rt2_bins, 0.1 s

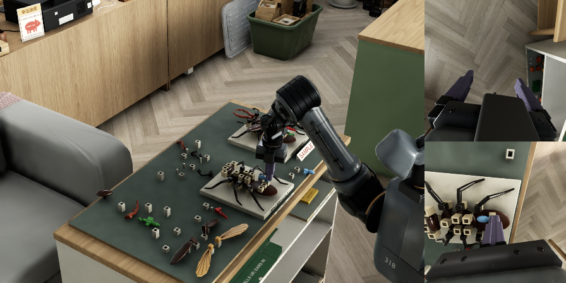R 51 -628 932, 0 1 -100, -63 78 0, 0. L 462 -39 706, 0 0 -100, 0 -100 0, 94. Base. Camera 1135 633 2110, -47 -70 -54, -84 55 2

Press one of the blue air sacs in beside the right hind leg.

0 128 128 128 128 128 128 241 128 128 128 128 128 128 0 128 128 128
